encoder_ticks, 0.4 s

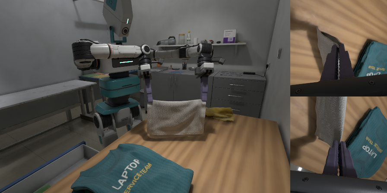R joints 103 20 -94 109 -103 97 38, 474 -78 1036, 40 -18 -90, 66 -62 42, 4. L joints 94 29 -87 67 98 -72 -94, 646 124 1036, 27 -33 -91, 70 -58 42, 4. Torso joints 392. Base. Camera 1048 -563 1299, -75 59 -31, 63 78 -3
3216,2278,983,3288,879,3153,2485,4,3123,2381,1054,2807,3161,1234,981,4,392,0,0,2048

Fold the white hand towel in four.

3217,2293,983,3302,880,3156,2492,0,3119,2362,1059,2792,3160,1236,971,0,392,0,0,2069
